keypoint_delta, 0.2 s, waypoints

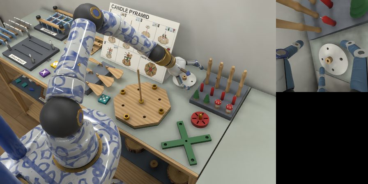R 184 819 874, 64 74 22, -76 65 -1, 111, tips 0 -64 147, 55 32 147, -55 32 147. Base. Camera 879, -6 72 69, 100 8 0

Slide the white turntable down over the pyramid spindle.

R499506500503498501497503501t500500500i500500500m500500500 B500500500
